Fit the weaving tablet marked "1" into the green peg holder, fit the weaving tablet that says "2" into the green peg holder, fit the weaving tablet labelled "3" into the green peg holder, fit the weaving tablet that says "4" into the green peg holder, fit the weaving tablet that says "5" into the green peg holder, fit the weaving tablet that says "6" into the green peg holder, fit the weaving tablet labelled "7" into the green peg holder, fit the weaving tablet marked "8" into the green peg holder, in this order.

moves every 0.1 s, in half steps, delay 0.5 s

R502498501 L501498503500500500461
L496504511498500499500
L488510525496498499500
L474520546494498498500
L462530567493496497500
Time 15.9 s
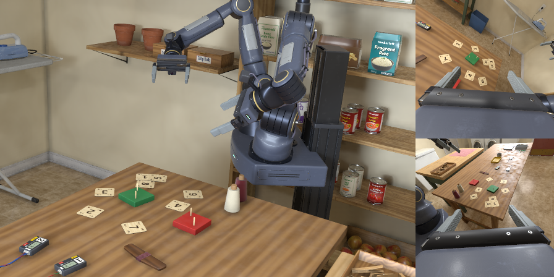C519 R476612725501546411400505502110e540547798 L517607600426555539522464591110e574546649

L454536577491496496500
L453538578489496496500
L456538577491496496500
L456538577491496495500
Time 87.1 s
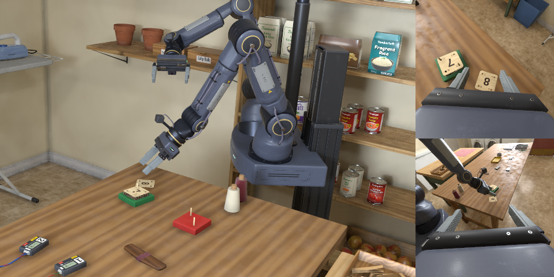C519 R476612725501546411400505502110e541547799 L462668647431571485479500598070e537557645

L502500501
hold
hold
L500510500
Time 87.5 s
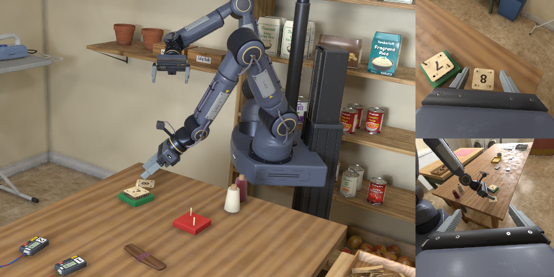C519 R476612725501546411400505502110e541547799 L462673650429571498497500600070e536562637

L501522498
L503526499
L502524501
L502520501
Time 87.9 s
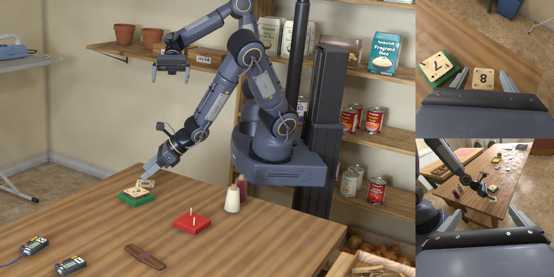C519 R476612725501546411400505502110e541547799 L462673650429571499498500600070e536562636

L502514501499500502497
L504508501
L502504501
L502504501500500500497
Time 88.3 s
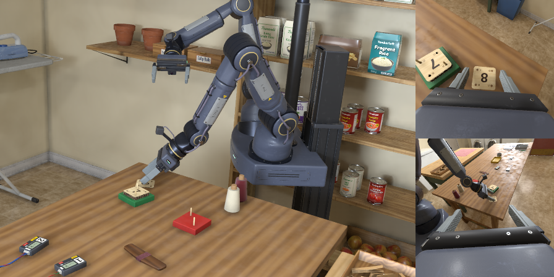C519 R476612725501546411400505502110e541547799 L462677649429571498498500600070e533565634

hold
L502504501501500498497
hold
L502504501501500498497
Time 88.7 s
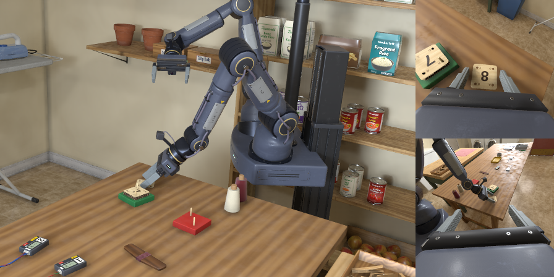C519 R476612725501546411400505502110e541547799 L462681649429570498498500600068e531568633

hold
L502504501500500500497
hold
L502504501501500498497
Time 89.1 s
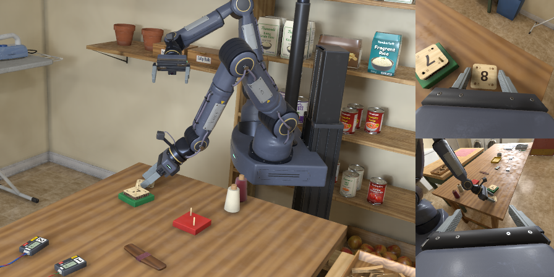C519 R476612725501546411400505502110e540547798 L462681649429570498498500600062e531568632

L502504501499500497497
L502504501501500498497
L503504499501500498497
L503504499499500497497
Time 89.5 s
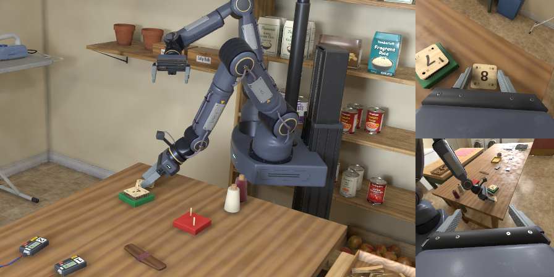C519 R476612725501546411400505502110e540547798 L462681649428570498498500600060e531569632

L502504501501500498497e493500508
hold
L502504501500500500497
L504504500
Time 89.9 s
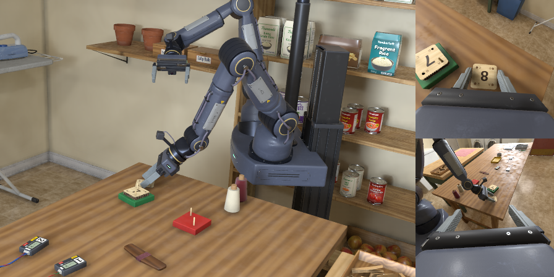C519 R476612725501546411400505502110e540547798 L462681650429570498498500600059e531568632

L504504500
hold
L503494499499494497500
L503482497499486497500
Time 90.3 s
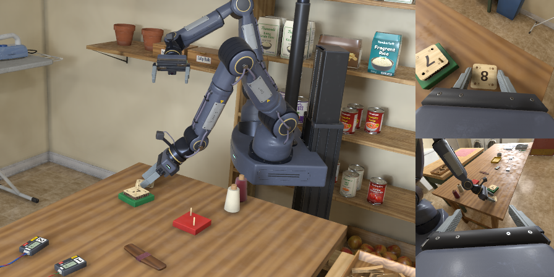C519 R476612725501546411400505502110e540547798 L462681649429570498498500600059e530568633

L501464487500476500500
L500456477500468500500
L499456468500464500500
L499462459500464500500
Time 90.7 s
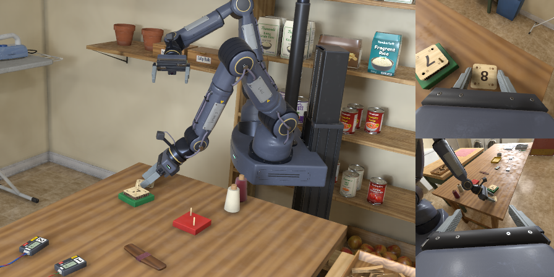C519 R476612725501546411400505502110e540547799 L462681649428570498498500600059e530568633

L499470451500464500497
L498478448500464500497
L497486445500464500497
L498490444500464500497
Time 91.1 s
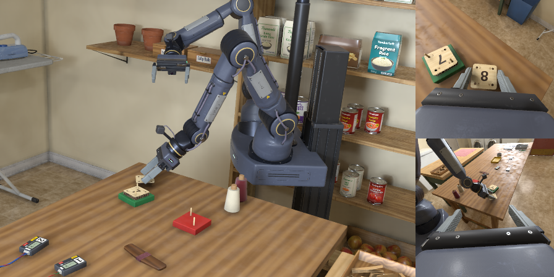C519 R476612725501546411400505502110e541547799 L462675646430570487481500598059e532562640

L500494442498464499497
L499500446498464499497
L499502457500472500497e476508519
L502502473500482500497
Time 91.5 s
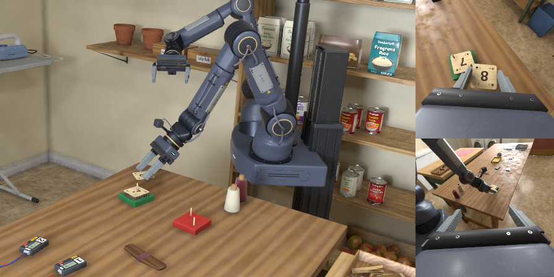C519 R476612725501546411400505502110e541547799 L461668636437571469456500590059e534557648

L503504486499490502497
L501506496499496502497
L502504501498500499497
L502498501498500499497
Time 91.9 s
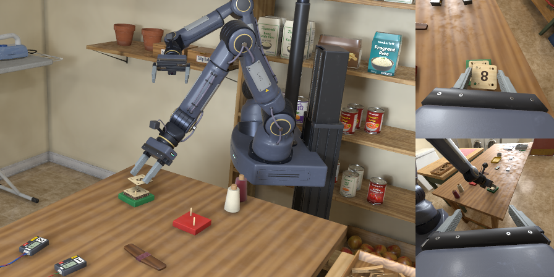C519 R476612725501546411400505502110e541547799 L460667624448571452433500574059e530557652

L502498501500500500497
L500498500502500501497
L500498500500500500497
L502498501500500500497
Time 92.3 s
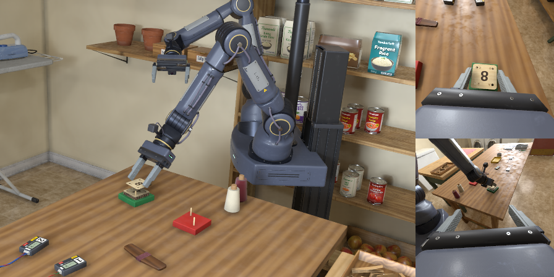C519 R476612725501546411400505502110e541547799 L460668620452570448426499568059e527559653

L502498501500500500497
L497500497500500500497
L492500493500500500497
L495502492
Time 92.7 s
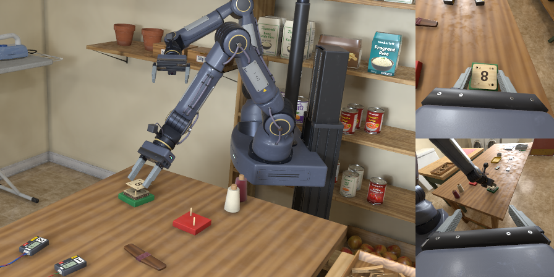C519 R476612725501546411400505502110e541547799 L460668620452571448426500568059e527559653

L498502495500500500497
L500506500499500502497
L502508501499500502497
L502510501
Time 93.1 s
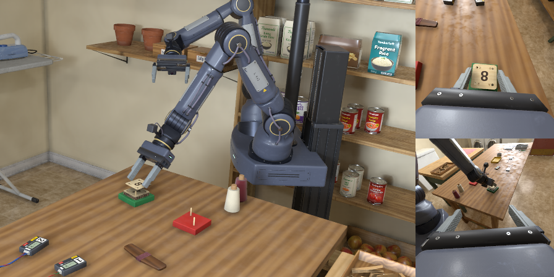C519 R476612725501546411400505502110e541547799 L460668620452571448426500568059e527559653

L502510501500500500497
L502512501
L502512501500500500511
L502508501
